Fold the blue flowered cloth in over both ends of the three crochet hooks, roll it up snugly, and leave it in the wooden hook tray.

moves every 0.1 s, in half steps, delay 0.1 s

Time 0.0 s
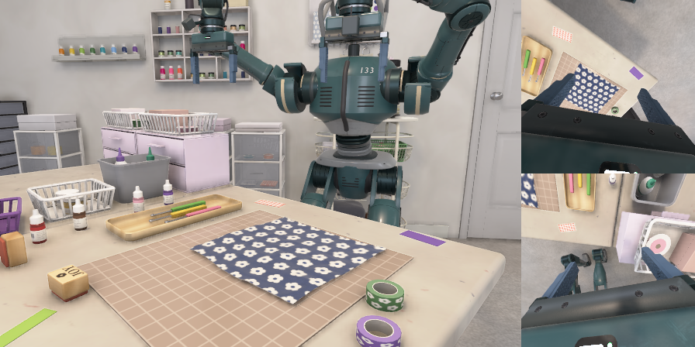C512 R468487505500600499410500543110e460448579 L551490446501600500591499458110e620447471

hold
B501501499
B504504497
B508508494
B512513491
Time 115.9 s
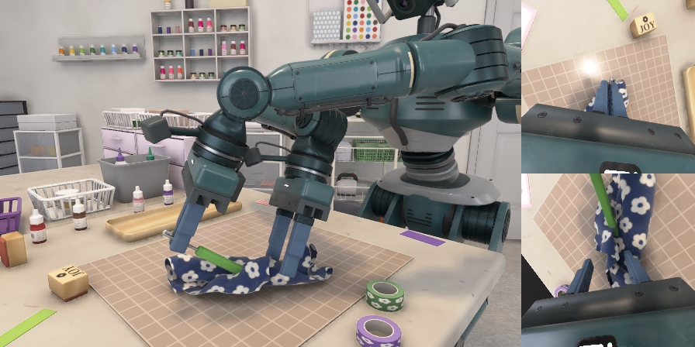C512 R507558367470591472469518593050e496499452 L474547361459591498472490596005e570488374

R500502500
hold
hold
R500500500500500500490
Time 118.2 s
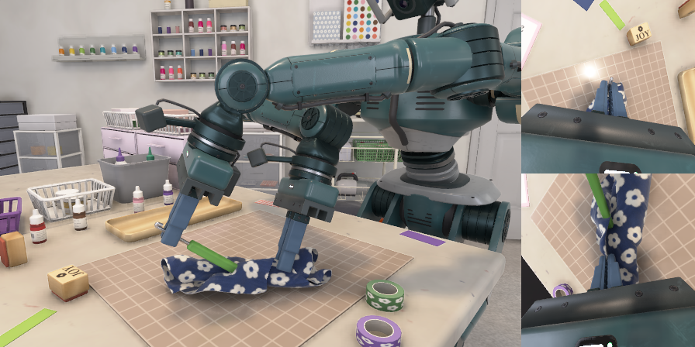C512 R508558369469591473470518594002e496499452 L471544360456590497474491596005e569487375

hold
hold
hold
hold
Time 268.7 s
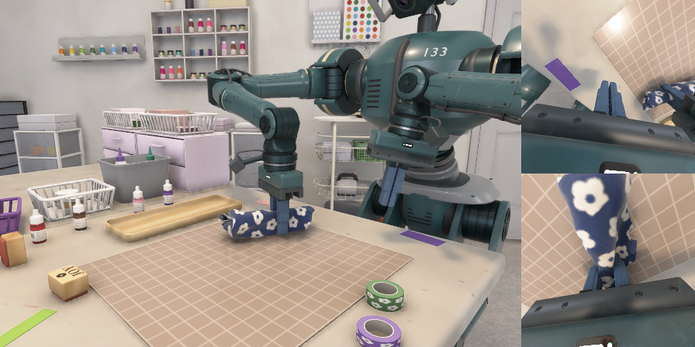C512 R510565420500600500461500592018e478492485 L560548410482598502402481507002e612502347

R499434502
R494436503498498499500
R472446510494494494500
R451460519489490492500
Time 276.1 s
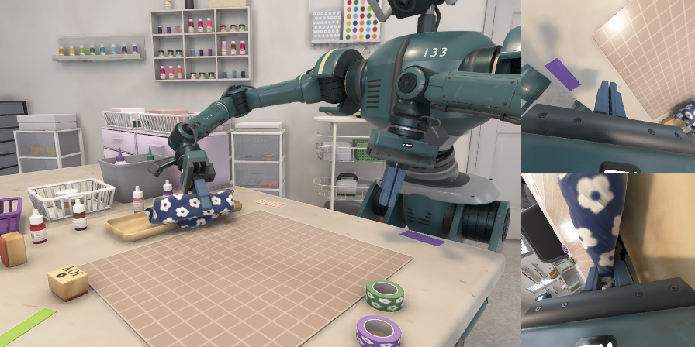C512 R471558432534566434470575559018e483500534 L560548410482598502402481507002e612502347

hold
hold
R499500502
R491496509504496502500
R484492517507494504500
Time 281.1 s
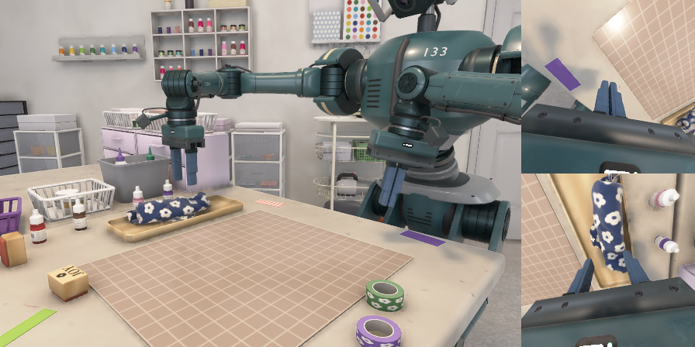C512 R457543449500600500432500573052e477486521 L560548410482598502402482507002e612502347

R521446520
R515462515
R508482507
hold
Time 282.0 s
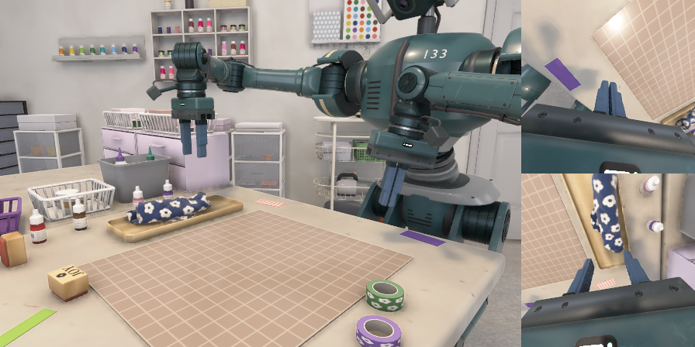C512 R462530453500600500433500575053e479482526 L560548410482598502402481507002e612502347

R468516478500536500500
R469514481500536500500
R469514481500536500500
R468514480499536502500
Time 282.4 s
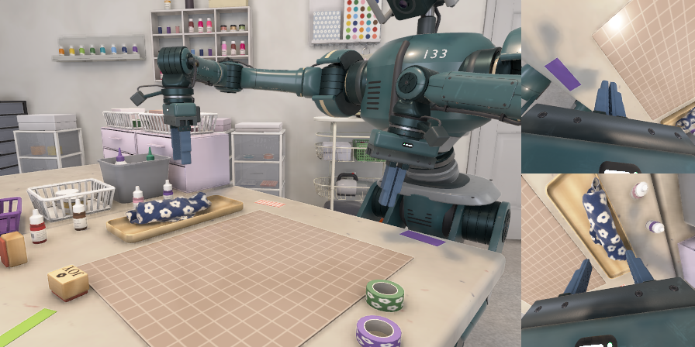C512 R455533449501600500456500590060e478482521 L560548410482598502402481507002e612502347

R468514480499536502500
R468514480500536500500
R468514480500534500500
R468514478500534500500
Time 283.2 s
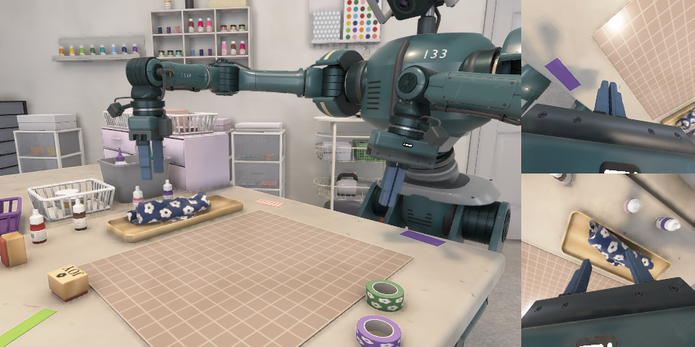C512 R440540440500600500510500600060e476484507 L560548410482598502402481507002e612502347

R468512478500536500500
R470514479499536502500
R469514481499536502500
R467514482500534500500
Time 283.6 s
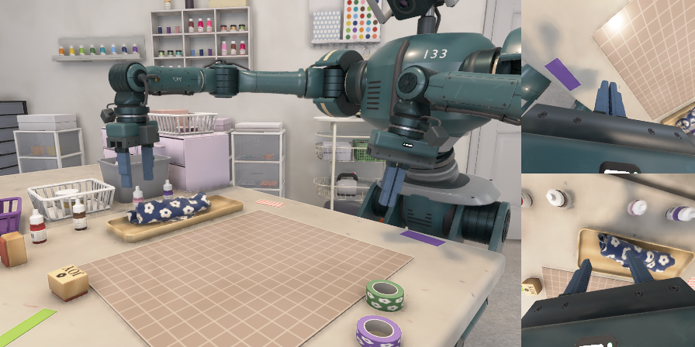C512 R434543436500600500536500593060e476486499 L560548410482598502402481507002e612502347

R468514480500534500500
R468514478499536502500
R468512480499534502500
R473512483500530500500
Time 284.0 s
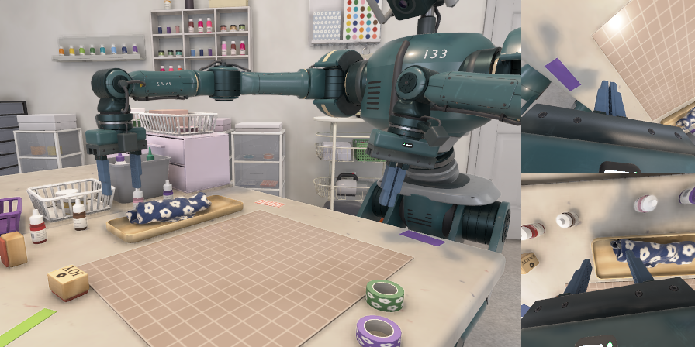C512 R426546431500600500560500580060e477488488 L560548410482598502402481507002e612502347

R485508490500518500500
R495502497
hold
hold
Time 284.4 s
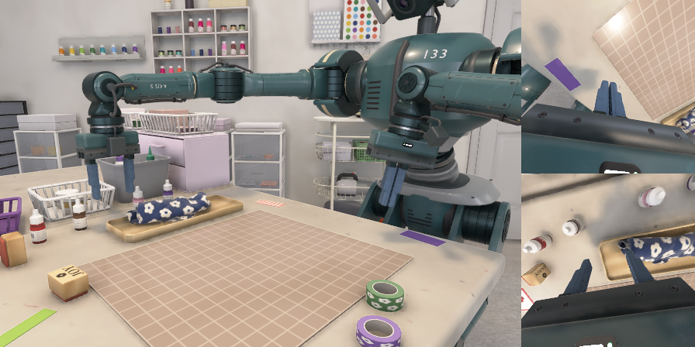C512 R424547430501600500569500573060e479489480 L560548410482598502402481507002e612502347

R512482507502492501500
R528464515502484501500
R540452524500478500500
R547446527498476499500e489464576
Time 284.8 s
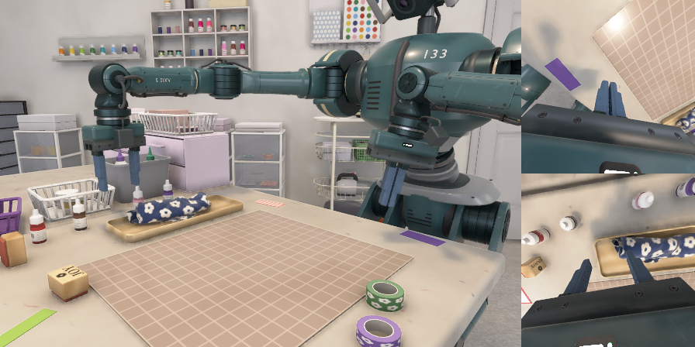C512 R428542432500600500563500578060e477487486 L560548410482598502402481507002e612502347

R548444526498474499500e493466567
R544448524500476500500
R534460521501480498500
R524470515501486498500
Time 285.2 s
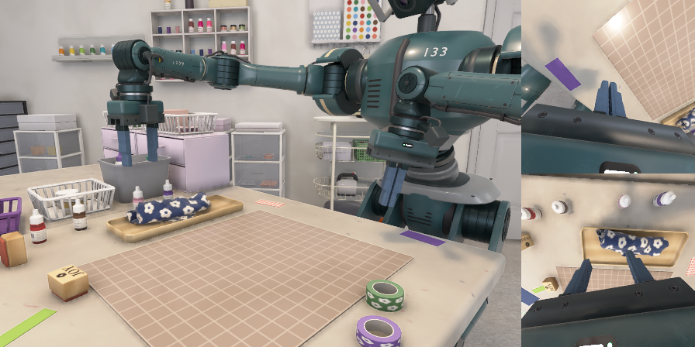C512 R437530437499600500547501588060e476480501 L560548410482598502402482507002e612502347

R512484507
hold
hold
hold
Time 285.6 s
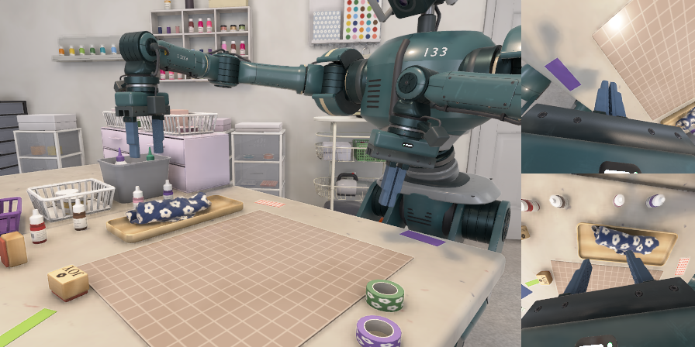C512 R440527439500600500543500590060e476479504 L560548410482598502402482507002e612502347

L500500500500500500540
R502500501500498500500 L500500500500500500540
L500500500500500500540
R500500500 L500500500500500500540
L500500500500500500540
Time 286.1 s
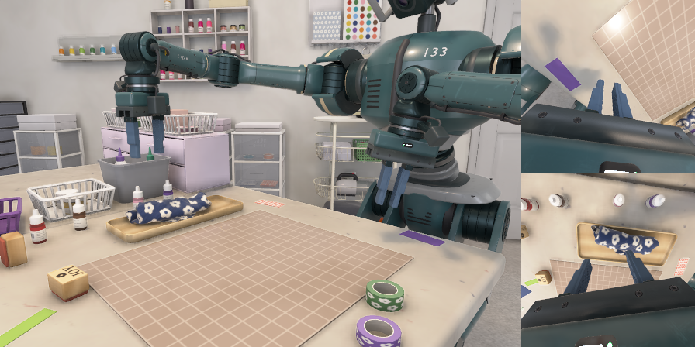C512 R440527439500600500543500590060e476479504 L560548410482598502402482507020e612502347

hold
hold
hold
hold
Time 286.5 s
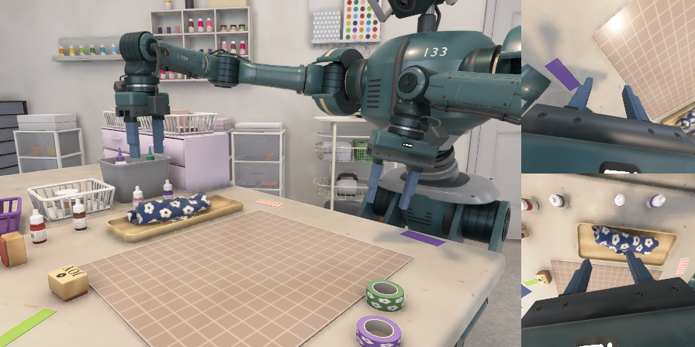C512 R440527439500600500543500590060e476479504 L560548410482598502402482507056e612502347

hold
hold
hold
hold
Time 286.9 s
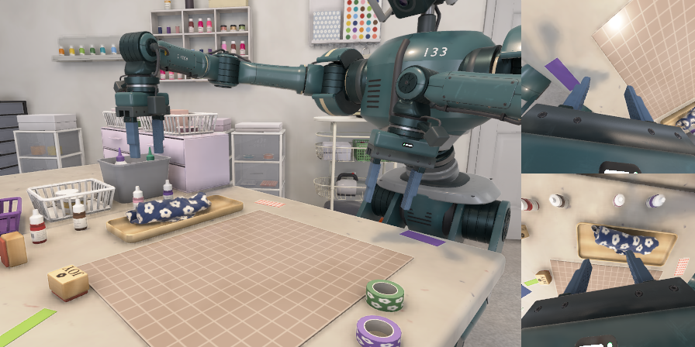C512 R440527439500600500543500590060e476479504 L560548410482598502402482507060e612502347

hold
hold
hold
hold
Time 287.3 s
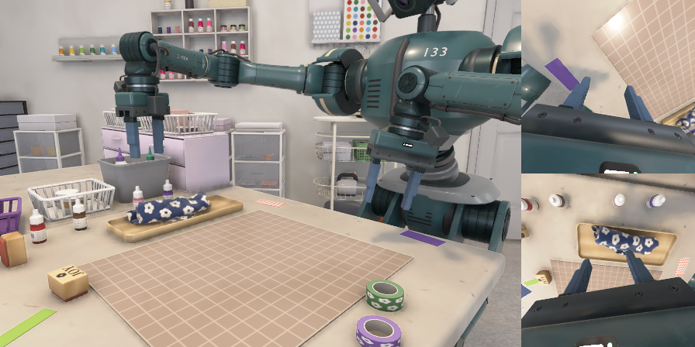C512 R440527439500600500543500590060e476479504 L560548410482598502402482507060e612502347

done
